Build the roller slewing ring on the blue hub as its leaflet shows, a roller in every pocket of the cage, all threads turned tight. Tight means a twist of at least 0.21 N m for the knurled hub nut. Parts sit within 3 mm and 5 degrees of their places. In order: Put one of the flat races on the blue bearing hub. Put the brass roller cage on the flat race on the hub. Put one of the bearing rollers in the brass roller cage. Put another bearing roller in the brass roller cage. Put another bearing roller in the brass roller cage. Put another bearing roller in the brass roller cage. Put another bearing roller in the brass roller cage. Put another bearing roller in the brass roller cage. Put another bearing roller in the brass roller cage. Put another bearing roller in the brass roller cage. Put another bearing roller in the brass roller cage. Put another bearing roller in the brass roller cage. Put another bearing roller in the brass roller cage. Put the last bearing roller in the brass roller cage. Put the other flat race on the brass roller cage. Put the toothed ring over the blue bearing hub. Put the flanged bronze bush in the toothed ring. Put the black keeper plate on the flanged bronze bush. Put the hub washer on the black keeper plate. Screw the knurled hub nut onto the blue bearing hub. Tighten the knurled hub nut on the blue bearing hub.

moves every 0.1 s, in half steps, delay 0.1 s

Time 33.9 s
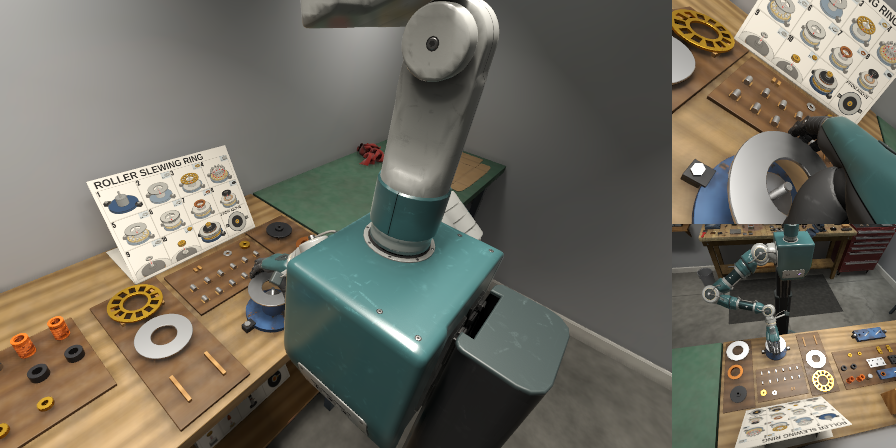C534 R477670409488599501424490564096t515479618i522615619m504616620r487613618l472607601e576613430

R501508498
Rt497522506i498480506m501489502r502489503
Rt498524506i498479506m501488502
R501498496
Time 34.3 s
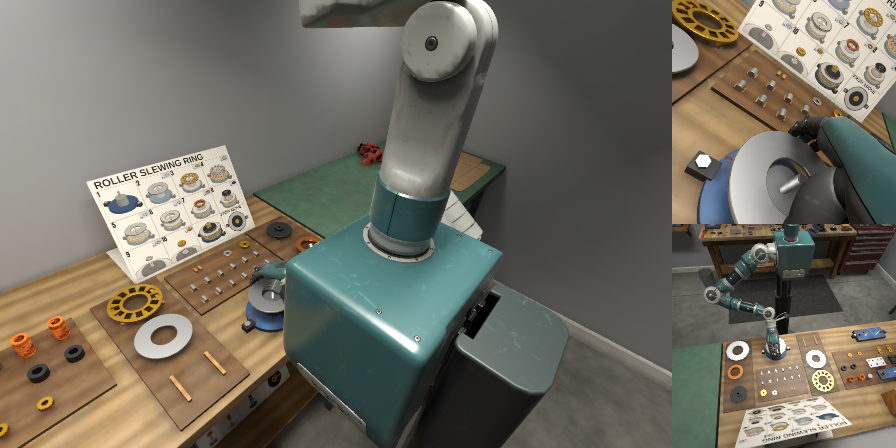C534 R477673409488599502424490564096t515479618i521615619m504616620r487613618l472607601e576614429

R500506494t498522506m501489502
R500516494499500502500
R500522494
R501524496t497521506i499480506
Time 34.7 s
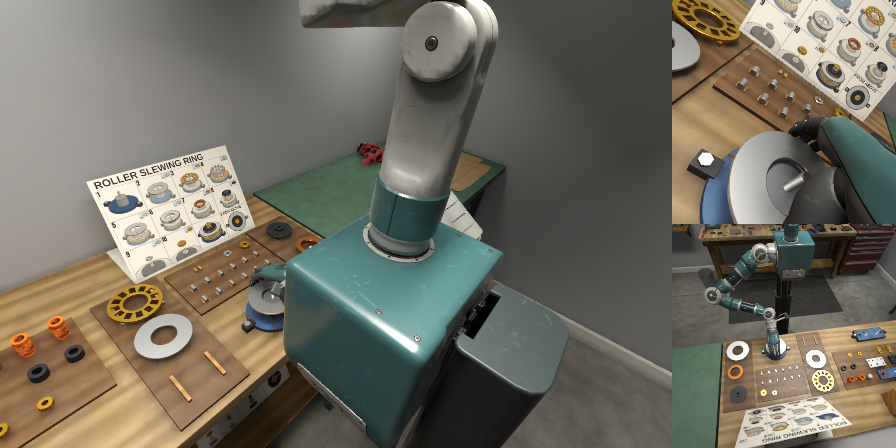C534 R477676409487599501424489564096t516479618i521615619m504616620r487613618l472607601e576615429

R501524496
R501520498499500497500t497520505i499481506m501490502
R499514497
R499506497497500495500t497519505
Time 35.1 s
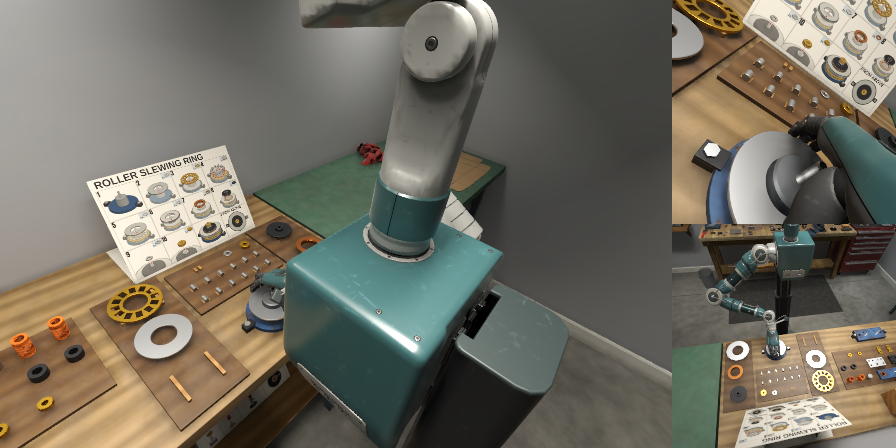C534 R477681409488599500424491564096t516479618i522615619m504616620r487613618l472607601e575617428

R501504498496500494500
R501502498496500494500
R501504498497500495500
R499502497497500495500
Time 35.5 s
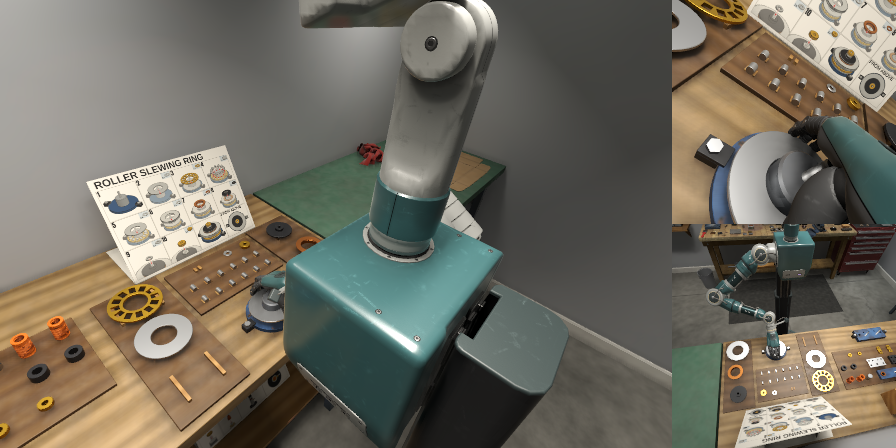C534 R477682409492600497424495564096t516479618i522615619m504616620r487613618l472607601e574617428

hold
hold
hold
R501500496t499514505i498486505m501493502r501492503
Rt499504502i499495502m500498501r500497501
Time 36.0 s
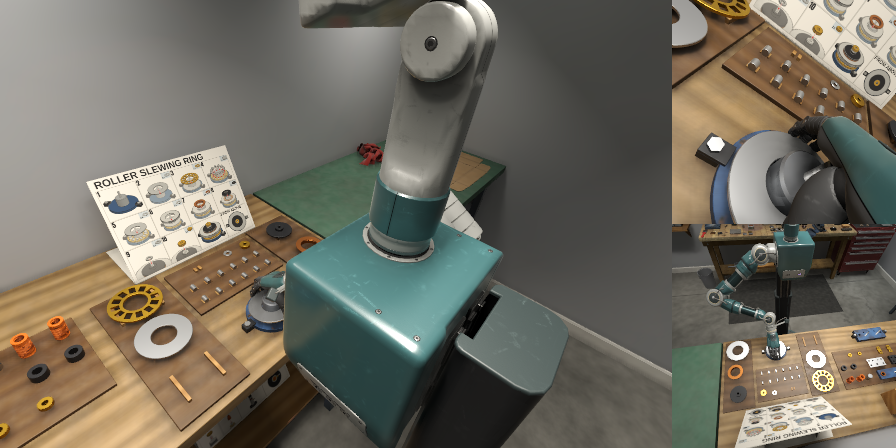C534 R477683409493600496423497564096t516479618i522615619m504616620r487613618l472607601e574617428

Rt500499500i500501500m500501500r500501500
R501498498t500499499i500501499m500501499r500501499l500502499
Rt500499499i500501499m500502498r500502498l500503498
Rt500498498i500502498m500502498r500502498
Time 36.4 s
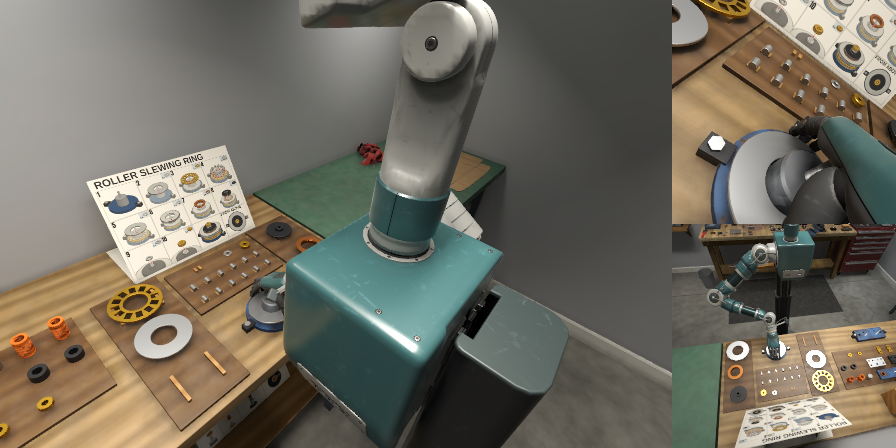C534 R477683409493600496423497564096t516477617i521616619m504617620r487614618l472607600e574617428

Rt497495496i500507495m500506495r500508494l500509493
Rt498493496i500508494m500507494r501508494l499512489
Rt500495497r501508494
Rt501496497i500503497r500505496l499506494
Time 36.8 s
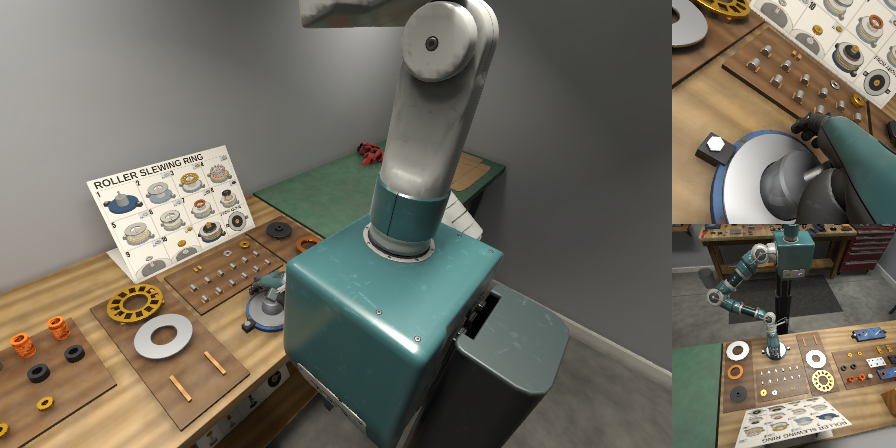C534 R477683409493600496423497564096t514471613i521623613m504624614r487622612l472617593e574617428

Rr500503498
hold
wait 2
R501496496
R501482496
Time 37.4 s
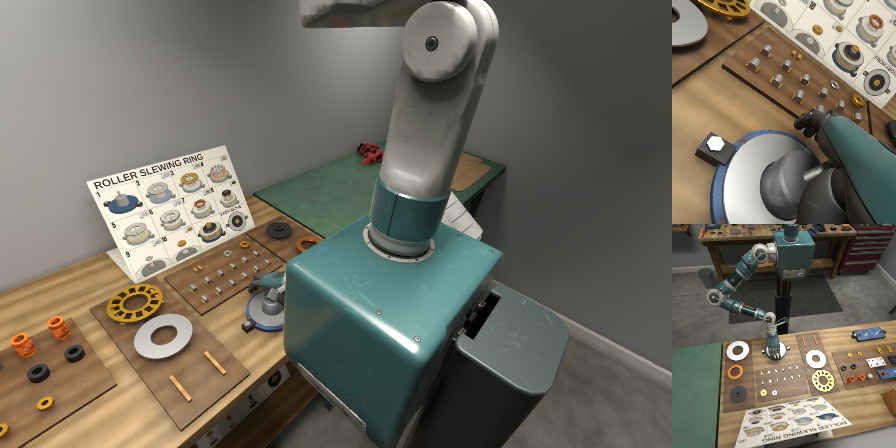C534 R477683409493600496423497564096t515468611i521625611m504626613r488626609l471621589e574617428

R499466497e501482511
R499448497e501474515
R501438498e503472516
R501444496e503476511
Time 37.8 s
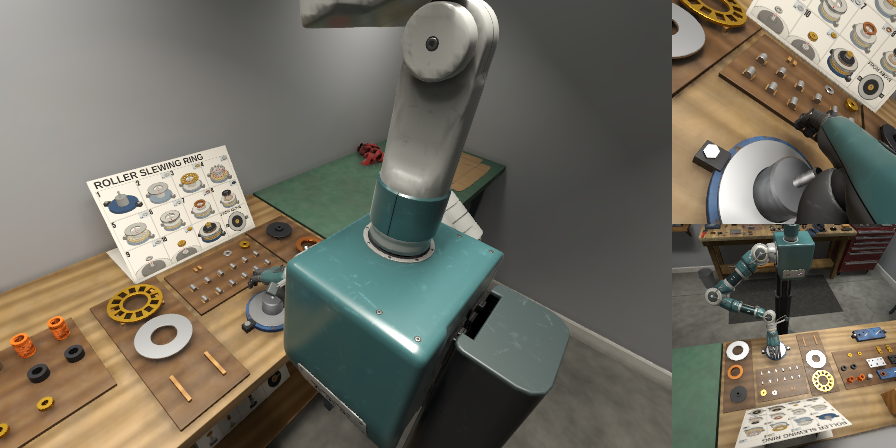C534 R477675409493600496424497564096t515468611i521625611m504626613r488626609l471621589e574613431

R499460497
R499478497
hold
hold
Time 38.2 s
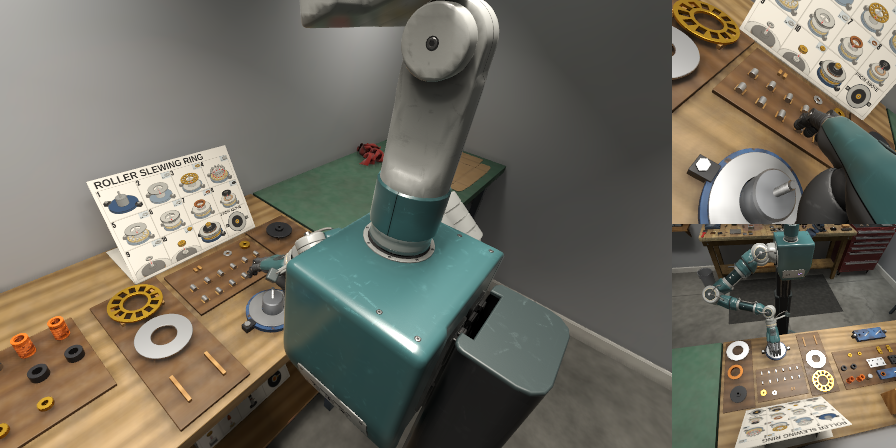C534 R477668409493600497423497564096t515468611i521625611m504626613r488626609l471621589e574611432

hold
Rt500501501i499499501m500499500
Rt500504504i498495505m500485504r500491504l500499501
Rt502510507i495488509m500444497r499459507l501479514
Rt498516510i495483511m501428477r501423483l505442513
Rt500515508i496485508m502439462r502427460l508423486
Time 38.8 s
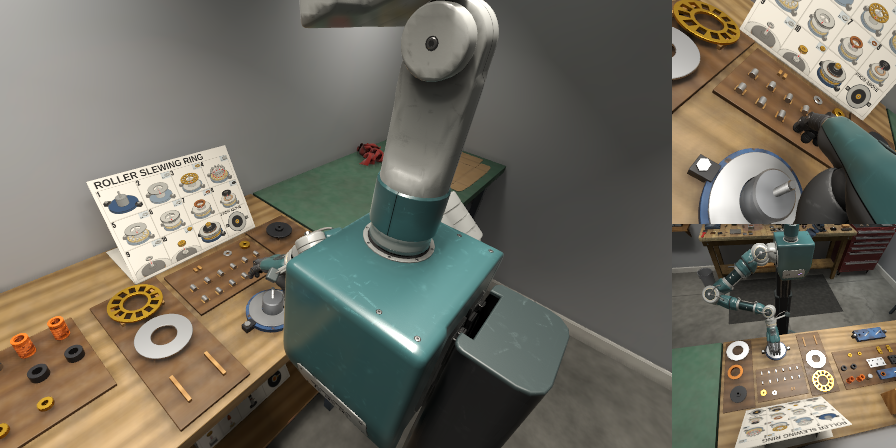C534 R477668409493600496423497564096t516474616i518618618m503589616r487600616l471609599e574611432

Rt502511505m502470465r503457453l507442457
Rt501505502m501490481r501488471l503475460
Rm501497492r501498492l500498480
Rr500500498l500500495
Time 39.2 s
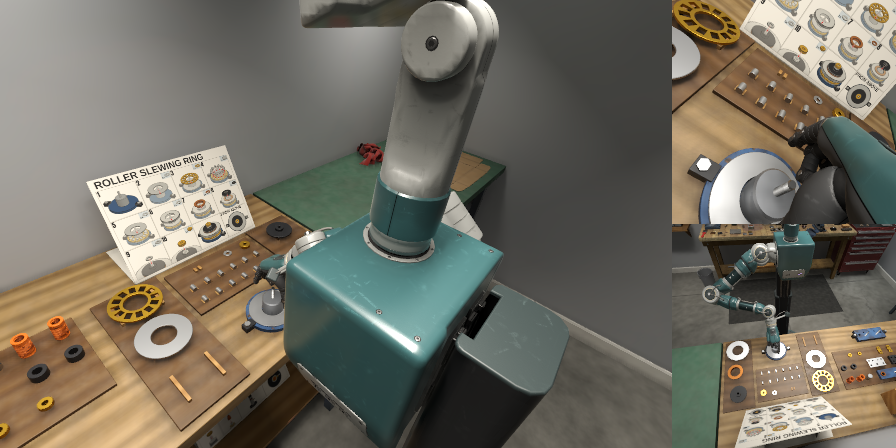C534 R477668409493600496423497564072t516487623i515606624m506544576r490540569l478539564e574611432

R486500498500502500500t499510502i500495502r500500497l501500497
R461500496499504502500i500490502
R433502493499506502500i500489501
R411506490499508502500t500505500i500495500
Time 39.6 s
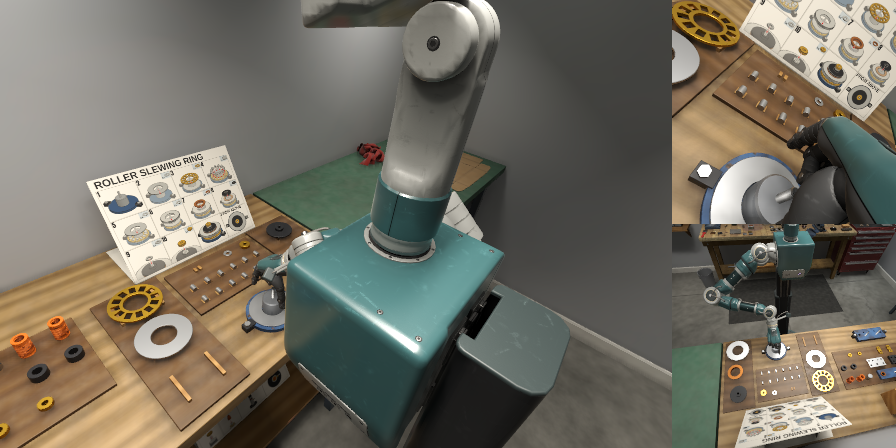C534 R472668409493600496425497566060t515496625i515598626m506543574r490540566l479539560e567615431

R398506490499508502500i500498500
R396506492499510502500t500501500e400534485
R396506490499510502500t500506501i500490501m500500499l500500499e399526482
R396506490499510502500t500501500i500499500m500501500l500500499
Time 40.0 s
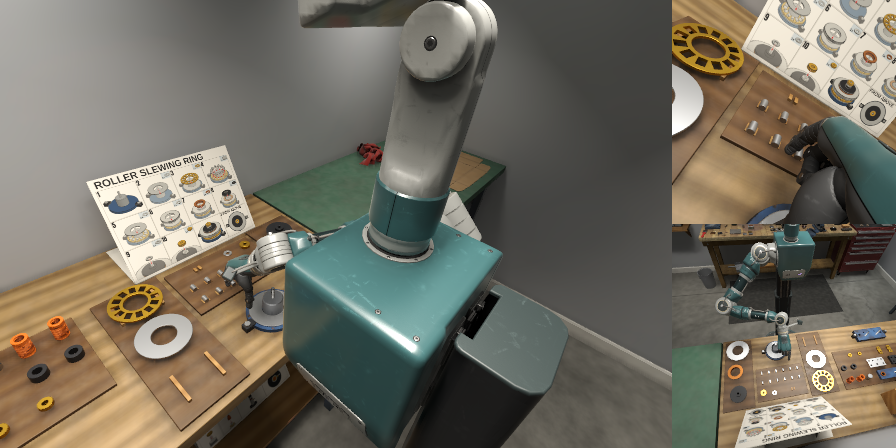C534 R451670407492600496429497570055t515499625i515594626m506543574r490540566l479539560e546623428

R396504490499508502500t500507501i500494501m500500499
R396504490499510502500t500498499i500505499m500500501l500500501
R396506490499510504500t500503500i500496500m500500499l501500500
R394506491499510504500t500511500i500488500m500500497r500500497l500500498e408498460
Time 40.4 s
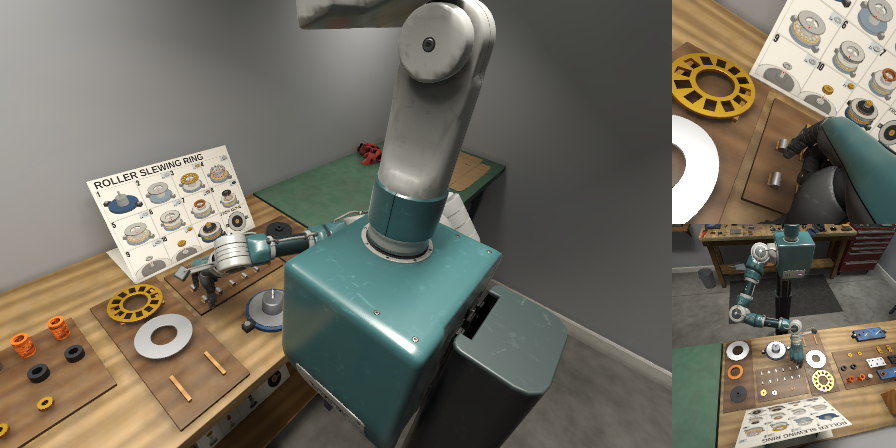C534 R429671406491599495434497575049t515503625i515590626m506543574r490540566l478539559e526626421

R396506492499510504500t500498499i500503499m500500501r500501500l501500500
R396504490499510504500t500495499i500507499m500500501l500500501
R396506490499508502500m500500502
R396506490499508502500r500500501
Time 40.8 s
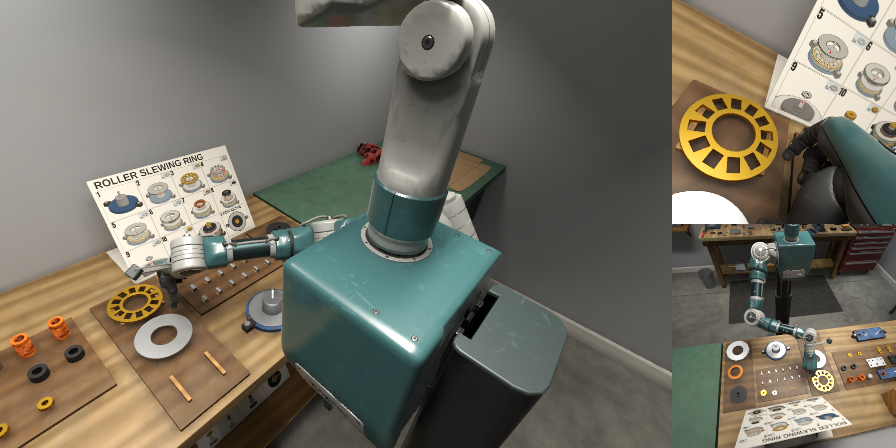C534 R407673404488599494439498579050t515503624i515591625m506543574r490540566l479539559e506624410

R415510491501508503500
R445520495501506503500
R475520498
hold
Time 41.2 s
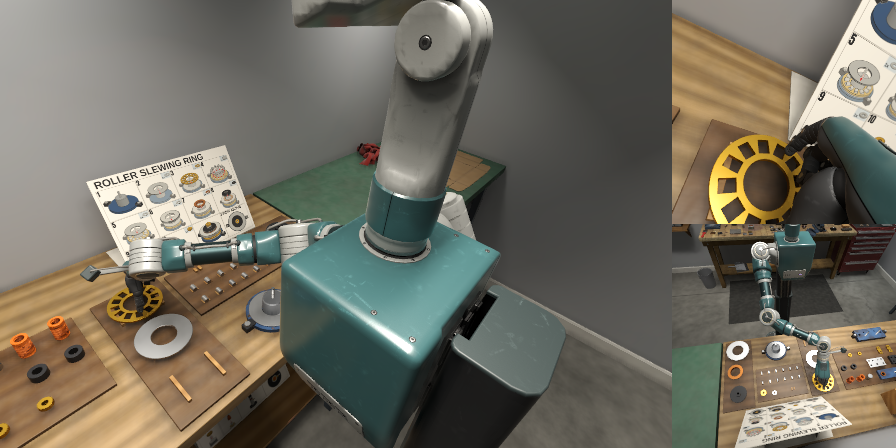C534 R391676403488599495443498582053t515501624i515593625m506543574r490540566l479539560e494622401

R501502498
hold
hold
R501510498
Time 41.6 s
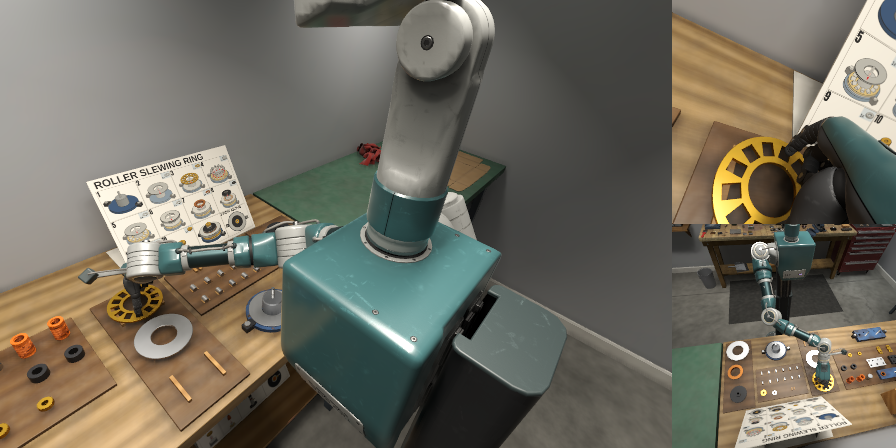C534 R391677403487599495443497582053t515501624i515593625m506543574r490540566l479539560e494622401

R501520498499500502500
R503524499
R501518498
R501510498
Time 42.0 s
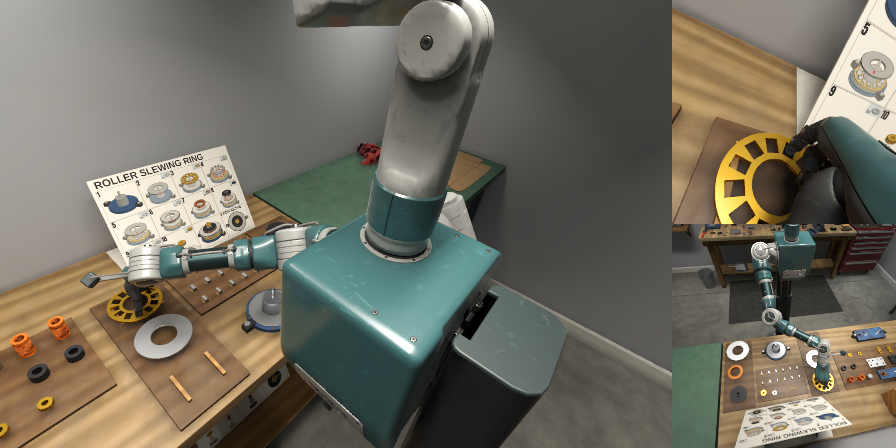C534 R391680403487599494443497582053t515501624i515593625m506543574r490540566l479539560e494623399

Rt500499500
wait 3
Rt500504500i500496500
Rt500506500i500494500
Rt500506500i500494500
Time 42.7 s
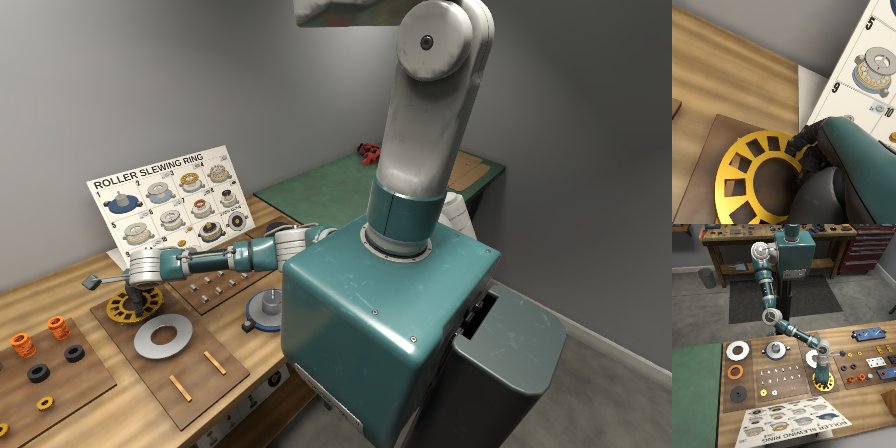C534 R391681403487599494443497582051t515502624i515591625m506543574r490540566l479539560e494623399

Rt500502500i500498500
Rt501515500i501485500m500500499r500500498l500500499
Rt501529498i502471498m500500497r500500497l501500497
Rt502538494i503463494
Rt502535495i503466495m500500497r500500497
Rt503536494i503466494m500500497r500500497l501500497
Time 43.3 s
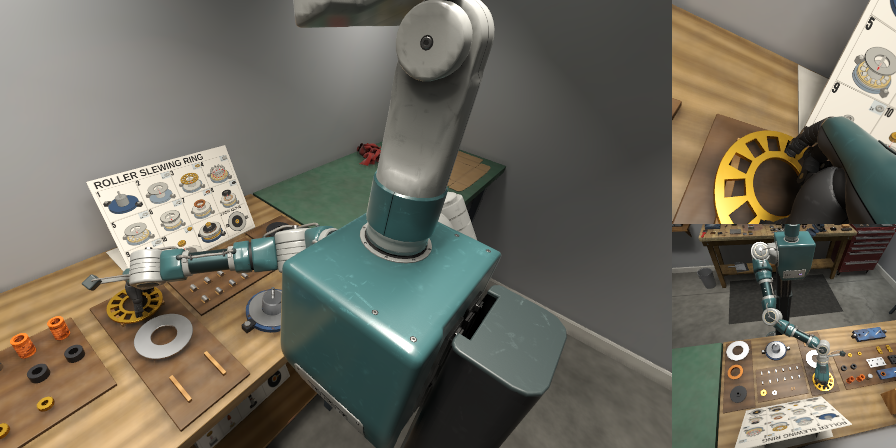C534 R391681403487599494443497582045t515506624i515587626m506544571r490540564l479539557e494623399

Rt502534495i502467494m500500497
Rt502531496i501469495m500500497r500500497
Rt502529496i501471496m500500497r500501497l500500498
Rt502527497i502474497m500500497l500500498
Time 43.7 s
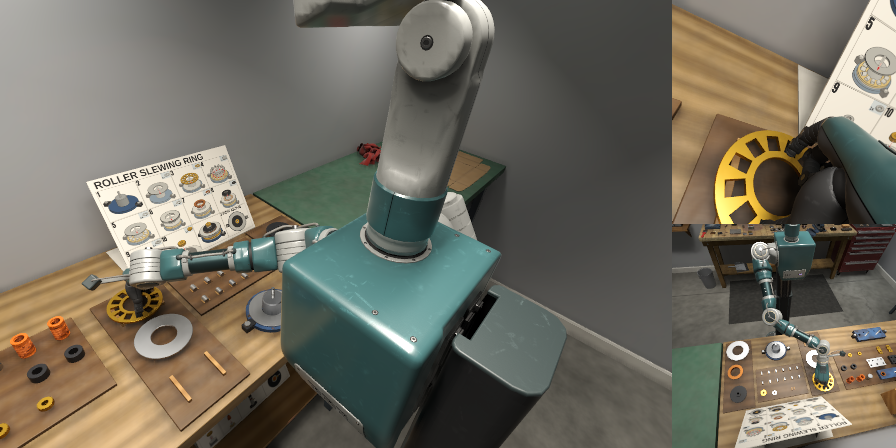C534 R391681403487599494443497582045t515506624i514587625m506544568r490540560l479539555e494623399

Rt502525498i503475498m500500497r500501497l500500498
Rt501524498i502477498m500500497l500501498
R501498496t501523498m500501498r500501498
R501486496t501524498i502476498m500501498e496490507
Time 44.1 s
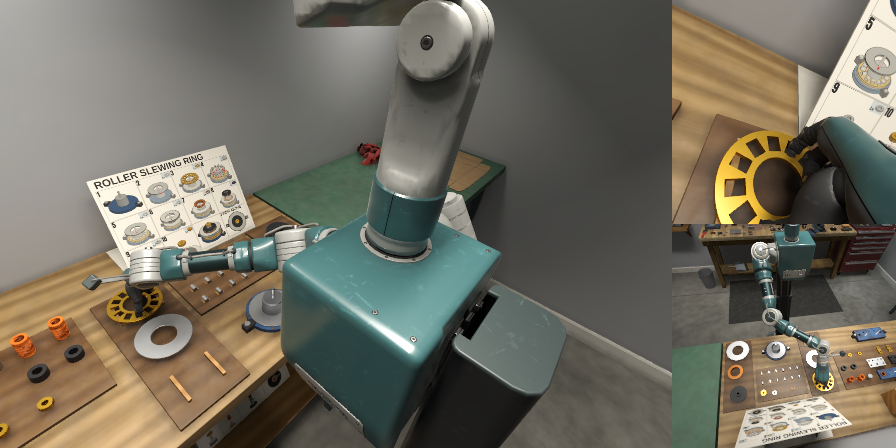C534 R391681403487599494443497582045t515506624i515587625m506544564r490541557l479540552e494623399

R507472498t501526497i502474497m500501499r500501499l500501499
R533460502t501527497r499501499
R564458504t501528497i502473497l500501499
R592464507r499501499
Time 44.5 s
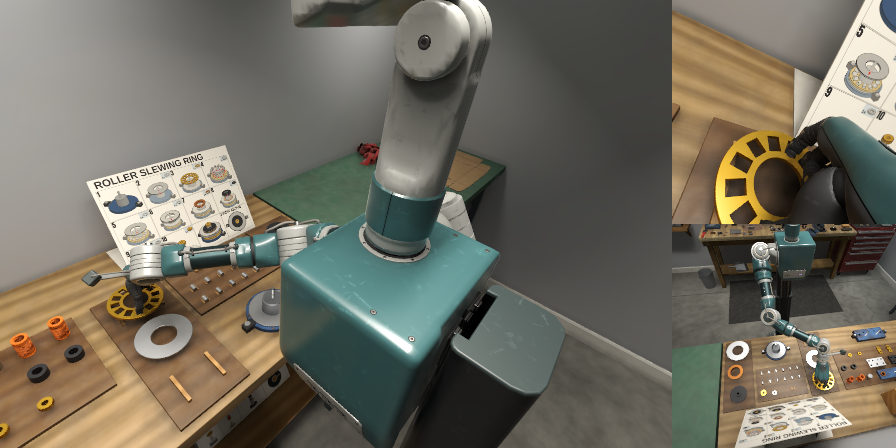C534 R395676403487599494443497582045t515506624i515587625m506545563r490542556l478541551e500624406

R605468506t502527497r500501500
R611472506e590512558
R611472508e590504554
R611472508e592500548
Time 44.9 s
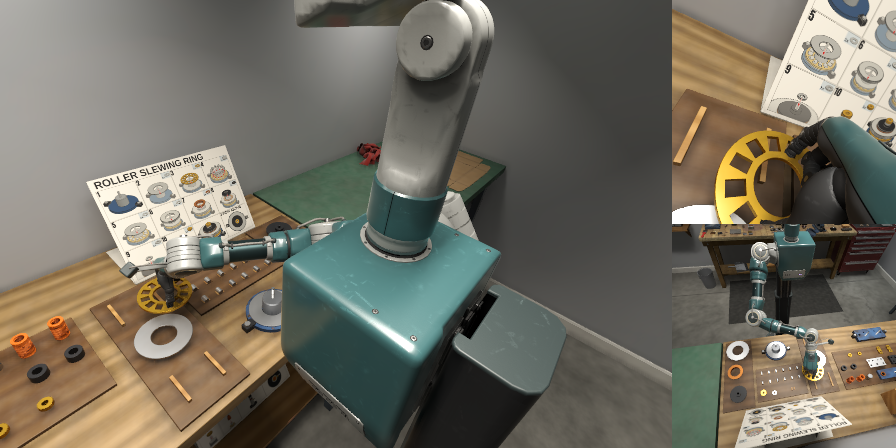C534 R416670405486599495443496582045t515506624i515587625m506545563r490543556l478542551e519627418

R611474506e592496542
R609472506e593490538
R609472506e594486534
R611472506e597480531
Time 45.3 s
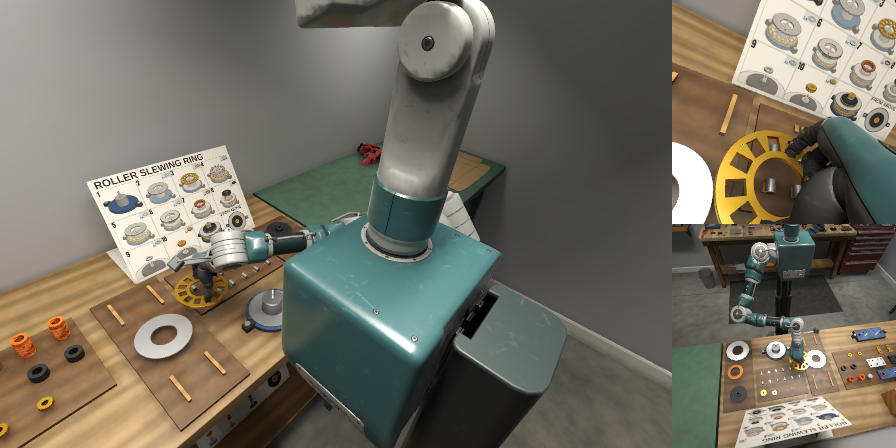C534 R439665407486599494443497582045t515506624i515587625m506545563r490543556l478542551e539625425

R611474506e600474528
R611472508e603466525
R609474508e605458521
R603480506e603452514
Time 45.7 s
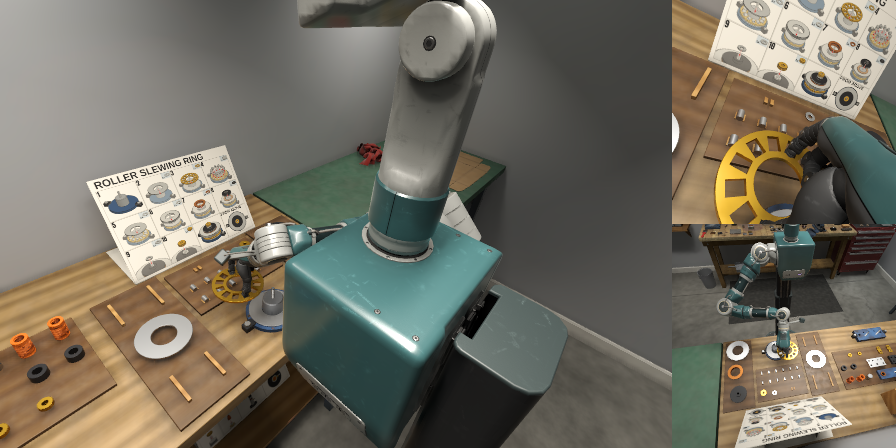C534 R462660409486599494443497582045t515506624i515587625m506545563r490543556l478542551e560619430

R591490504e594452507
R560512502
R527530500
R507526498
